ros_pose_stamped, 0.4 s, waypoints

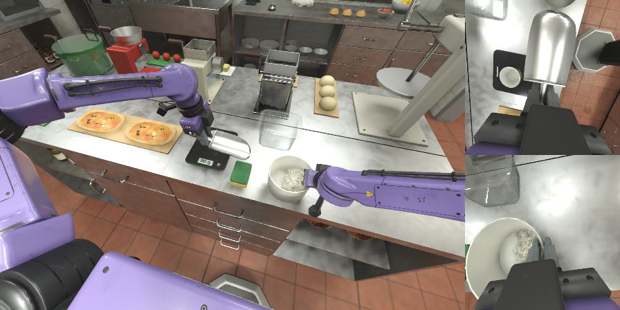R 523 -139 71, 62 7 -79, 8 -100 -2, 12. L 496 221 176, 11 -16 -98, -99 -1 -11, 17. Camera 121 22 614, 60 18 -78, 28 -96 0
right_pose: {position: {x: 0.5227, y: -0.1387, z: 0.0710}, orientation: {x: -0.944, y: -0.037, z: -0.327, w: 0.023}}
right_gripper: {position: 0.0116}
left_pose: {position: {x: 0.4965, y: 0.2209, z: 0.1763}, orientation: {x: 0.704, y: -0.704, z: 0.095, w: 0.018}}
left_gripper: {position: 0.0170}

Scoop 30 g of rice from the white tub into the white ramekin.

right_pose: {position: {x: 0.5233, y: -0.1389, z: 0.0685}, orientation: {x: -0.944, y: -0.040, z: -0.328, w: 0.016}}
right_gripper: {position: 0.0000}
left_pose: {position: {x: 0.5021, y: 0.1455, z: 0.1912}, orientation: {x: 0.718, y: -0.695, z: -0.020, w: -0.012}}
left_gripper: {position: 0.0000}
